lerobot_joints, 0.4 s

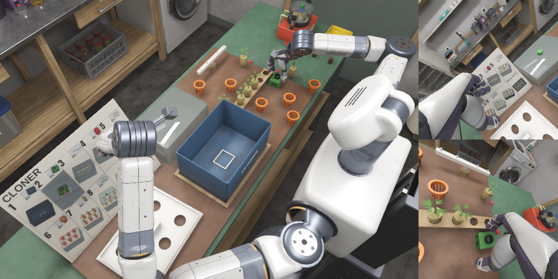R joints 110 91 -106 123 66 -79 64, 440 -441 94, -12 8 -99, 85 -51 -14, 69, tips 15 5 124, 24 89 125, 6 89 125, -10 40 66, -21 39 60. L joints 98 57 -54 104 82 -101 34, 520 280 337, 0 0 -100, -99 17 0, 59, tips 15 -10 124, 21 -85 126, 4 -84 125, -12 -85 122, -27 -87 109. Torso joints 644. Base. Camera 105 510 1022, 33 -46 -82, -82 -58 -1
{"right_j1.pos": 109.6, "right_j2.pos": 91.3, "right_j3.pos": -106.1, "right_j4.pos": 122.6, "right_j5.pos": 65.8, "right_j6.pos": -79.5, "right_j7.pos": 63.9, "right_grip.pos": 72, "right_thumb_x.pos": 15.1, "right_thumb_y.pos": 4.6, "right_thumb_z.pos": 124.2, "right_index_x.pos": 23.6, "right_index_y.pos": 89.1, "right_index_z.pos": 125.3, "right_middle_x.pos": 6.1, "right_middle_y.pos": 88.8, "right_middle_z.pos": 124.9, "right_ring_x.pos": -9.7, "right_ring_y.pos": 40.2, "right_ring_z.pos": 66.1, "right_little_x.pos": -21.3, "right_little_y.pos": 39.1, "right_little_z.pos": 59.6, "left_j1.pos": 97.5, "left_j2.pos": 56.9, "left_j3.pos": -53.5, "left_j4.pos": 104.4, "left_j5.pos": 81.9, "left_j6.pos": -100.6, "left_j7.pos": 34.0, "left_grip.pos": 62, "left_thumb_x.pos": 14.5, "left_thumb_y.pos": -9.8, "left_thumb_z.pos": 124.2, "left_index_x.pos": 21.0, "left_index_y.pos": -84.5, "left_index_z.pos": 125.5, "left_middle_x.pos": 4.1, "left_middle_y.pos": -84.1, "left_middle_z.pos": 125.4, "left_ring_x.pos": -12.4, "left_ring_y.pos": -85.3, "left_ring_z.pos": 121.6, "left_little_x.pos": -27.4, "left_little_y.pos": -87.0, "left_little_z.pos": 109.1, "t1.pos": 644.3, "forward.pos": 0.0, "left.pos": 0.0, "turn_left.pos": 0.0}

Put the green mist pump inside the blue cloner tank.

{"right_j1.pos": 108.0, "right_j2.pos": 87.6, "right_j3.pos": -105.2, "right_j4.pos": 121.0, "right_j5.pos": 63.5, "right_j6.pos": -88.1, "right_j7.pos": 82.4, "right_grip.pos": 73, "right_thumb_x.pos": 15.2, "right_thumb_y.pos": 4.2, "right_thumb_z.pos": 124.2, "right_index_x.pos": 23.6, "right_index_y.pos": 89.3, "right_index_z.pos": 125.3, "right_middle_x.pos": 6.1, "right_middle_y.pos": 89.0, "right_middle_z.pos": 124.9, "right_ring_x.pos": -9.8, "right_ring_y.pos": 40.3, "right_ring_z.pos": 66.8, "right_little_x.pos": -20.7, "right_little_y.pos": 39.0, "right_little_z.pos": 59.0, "left_j1.pos": 97.5, "left_j2.pos": 56.9, "left_j3.pos": -53.5, "left_j4.pos": 104.4, "left_j5.pos": 82.0, "left_j6.pos": -100.6, "left_j7.pos": 34.0, "left_grip.pos": 62, "left_thumb_x.pos": 14.7, "left_thumb_y.pos": -9.5, "left_thumb_z.pos": 124.2, "left_index_x.pos": 20.9, "left_index_y.pos": -84.7, "left_index_z.pos": 125.5, "left_middle_x.pos": 4.1, "left_middle_y.pos": -84.3, "left_middle_z.pos": 125.4, "left_ring_x.pos": -12.4, "left_ring_y.pos": -85.3, "left_ring_z.pos": 121.7, "left_little_x.pos": -27.9, "left_little_y.pos": -86.9, "left_little_z.pos": 108.8, "t1.pos": 644.3, "forward.pos": 0.0, "left.pos": 0.0, "turn_left.pos": 0.0}
